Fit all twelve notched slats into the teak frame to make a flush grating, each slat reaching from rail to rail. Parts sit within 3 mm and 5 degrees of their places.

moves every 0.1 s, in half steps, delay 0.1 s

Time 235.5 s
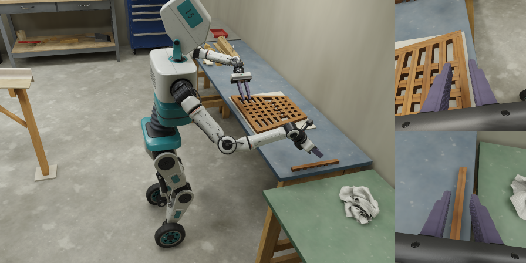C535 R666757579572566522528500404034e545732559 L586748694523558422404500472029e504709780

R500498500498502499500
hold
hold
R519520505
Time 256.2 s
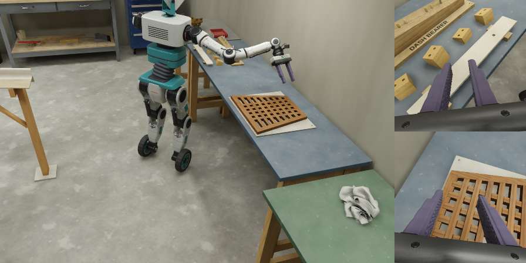C535 R655729728535568435412500453060e561706760 L506748945572557461453499412029e387709946

R439440521495476496500
R423456509495476496500
R413472502494474498500
R408488498495476496500
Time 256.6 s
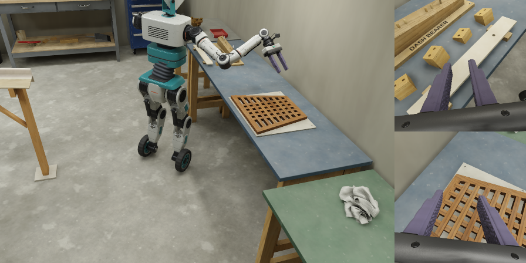C535 R643715734549564441423500437060e551714753 L506748945572557461453499412029e387709946

R408500495497478498500
R409512494497478498500
R415522493495478496500
R434532497496480495500
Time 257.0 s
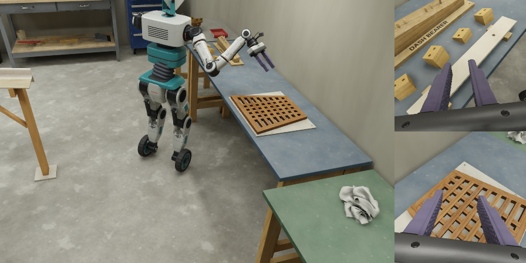C535 R622714733561560448436500424060e530725748 L506748945572557461453499412029e387709946

R458536503498484496500
R482524504
hold
hold
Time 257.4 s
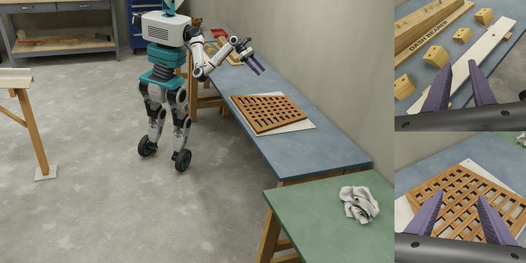C535 R612720733568557454445500417060e514734749 L506748945572557461453499412029e387709946

hold
hold
hold
hold
